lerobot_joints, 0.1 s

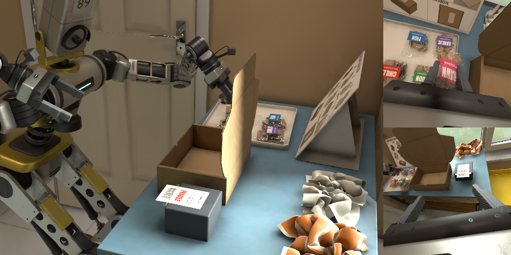R joints 103 115 -42 142 -59 70 24, 274 -290 276, 81 31 -50, 32 -95 -8, 110. L joints 69 41 -41 109 -132 102 45, 546 231 148, 65 4 -76, 5 -100 -1, 35. Torso joints 231. Base. Camera 930 -1189 717, -32 85 -42, 93 36 1
{"right_j1.pos": 102.9, "right_j2.pos": 114.6, "right_j3.pos": -41.5, "right_j4.pos": 142.2, "right_j5.pos": -58.9, "right_j6.pos": 70.2, "right_j7.pos": 24.3, "right_grip.pos": 100, "left_j1.pos": 68.6, "left_j2.pos": 41.4, "left_j3.pos": -41.0, "left_j4.pos": 108.6, "left_j5.pos": -132.2, "left_j6.pos": 102.0, "left_j7.pos": 44.9, "left_grip.pos": 32, "t1.pos": 230.7, "forward.pos": 0.0, "left.pos": 0.0, "turn_left.pos": 0.0}

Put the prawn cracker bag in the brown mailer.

{"right_j1.pos": 102.9, "right_j2.pos": 114.5, "right_j3.pos": -41.5, "right_j4.pos": 142.2, "right_j5.pos": -58.8, "right_j6.pos": 70.2, "right_j7.pos": 24.2, "right_grip.pos": 100, "left_j1.pos": 75.9, "left_j2.pos": 35.3, "left_j3.pos": -50.2, "left_j4.pos": 107.6, "left_j5.pos": -129.4, "left_j6.pos": 102.9, "left_j7.pos": 52.4, "left_grip.pos": 29, "t1.pos": 230.5, "forward.pos": -0.1, "left.pos": 0.0, "turn_left.pos": 0.0}
